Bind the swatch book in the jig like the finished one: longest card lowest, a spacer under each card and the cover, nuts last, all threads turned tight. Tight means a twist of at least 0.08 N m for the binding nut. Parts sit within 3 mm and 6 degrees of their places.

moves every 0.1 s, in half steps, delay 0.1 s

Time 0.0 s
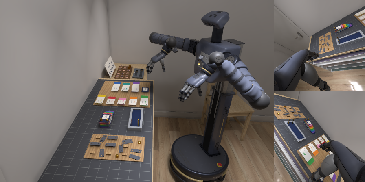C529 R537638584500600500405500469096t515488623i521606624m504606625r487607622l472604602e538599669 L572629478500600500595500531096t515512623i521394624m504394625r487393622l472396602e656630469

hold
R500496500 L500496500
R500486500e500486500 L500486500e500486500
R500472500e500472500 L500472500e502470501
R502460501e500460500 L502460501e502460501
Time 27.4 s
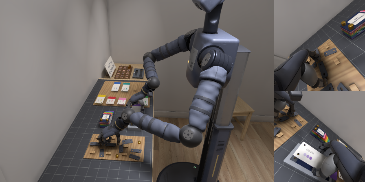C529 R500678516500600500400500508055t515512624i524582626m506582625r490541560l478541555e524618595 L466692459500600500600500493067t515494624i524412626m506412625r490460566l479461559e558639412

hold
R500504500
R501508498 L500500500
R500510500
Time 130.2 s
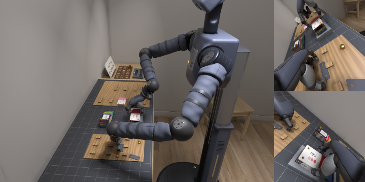C529 R499680512500600500400500507055t516510625i524580626m506580625r490542560l478541555e517609588 L479696459500600499504499400041t515492617i515415618m506457574r490460566l479461559e546625405

hold
hold
hold
R502500501502502501500 L503500499
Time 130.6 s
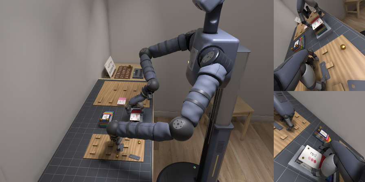C529 R499680512500600500400500507055t515510624i524580626m506580625r490542560l478541555e517609588 L479696459499600499504499400041t515492617i515415618m506457574r490460566l479461559e545625406

R502502501 L503498497500502500500
R500508500 L507498492501508498500
R500510500 L510498489503512499500
R500506500 L510498491502508501500
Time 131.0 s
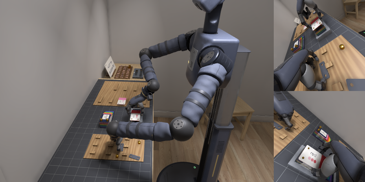C529 R500681512500600500400500508055t515510624i524580626m506580625r490542560l478541555e517609587 L480696458500600499501499400041t515492617i515415618m506457574r490460566l479461559e545625405

L506498494500504500500
Rt501505500m500498500 L503500497
L500504500
L500508500
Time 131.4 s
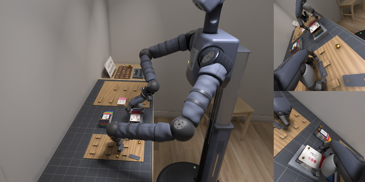C529 R500681512500600500400500507055t515510624i524580626m506580625r490542560l478541555e518610587 L481696457500600500497500400041t515492617i515415618m506457574r490460566l479461559e546625405

L500508500
L502510501
L502512501
L502514501
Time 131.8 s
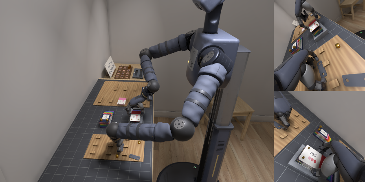C529 R500681512500600500400500507055t515510624i524580626m506580625r490542560l478541555e518610587 L481696457500600500497500400041t515491617i515415618m506457574r490460566l479461559e546625405

R498502499
Lt500501501
hold
hold
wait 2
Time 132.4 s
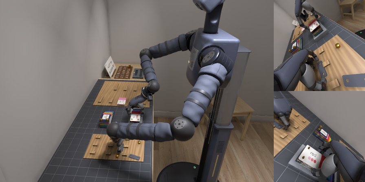C529 R500681512499600500400499508055t515510624i524580626m506580625r490542560l478541555e518610587 L481696457499600500497500400041t515492617i515415618m506457574r490460566l479461559e546625405

R496500499
Li499499501
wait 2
R496506499 Lt500495493i500504493
R496512499499500497500 Lt500495492
R498514499 Lt501495493i501505493
R499510502 Lt501497497i501502498
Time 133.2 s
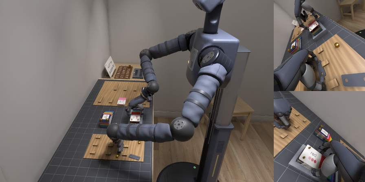C529 R499683512501600500400501508055t515510624i524580626m506580625r490542560l478541555e518610587 L481698457500600500497500400034t515487611i515419612m506457574r490460566l479461559e546625406

Lt500497500i500503499m500500499r500499499l500500499
Li500503500m500500497r500500497l501500497
hold
Lm500500497r500500497l501500497
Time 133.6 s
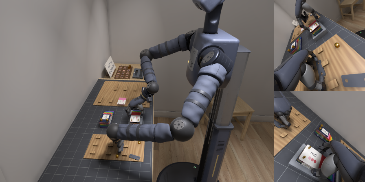C529 R499684512501600500400501507055t515510624i524580626m506580625r490542560l478541555e518611587 L481698457500600500497500400032t515486610i515421611m506457572r490460564l479461558e546626406

Lm500500497l500499498
Lm500500497r500499498
Lr500499498l500499499
hold
hold
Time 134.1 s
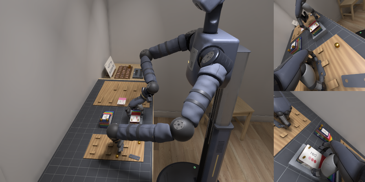C529 R499684512501600500400501507055t515510624i524580626m506580625r490542560l478541555e518611587 L481698457500600500497500400032t515486610i515421611m506457568r490459560l479460555e546626406

hold
hold
R502500501 L500500500
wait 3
Rt501504500 L498496499
Rt500501500i500499500m500499500 L496492501
Rt500499500i500501500m500501500 L494488500
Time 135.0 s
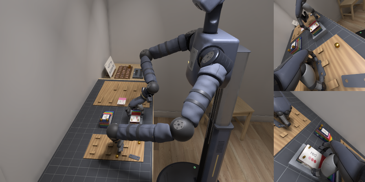C529 R500684512501600500400501508055t516510624i524580626m506580625r490542560l478541555e518611587 L481698457500600500497500400032t515486610i515421611m506457568r490459560l479460555e546625406

R500498500t500498500i500502500m500503500 L496484501
R499486504t500497500i500504500m500504500 L497480501
R497474509t500496500i500505500m500505500 L500476500
R489474532i500506500m500505500r500500502l500500502e498474531 L500470500
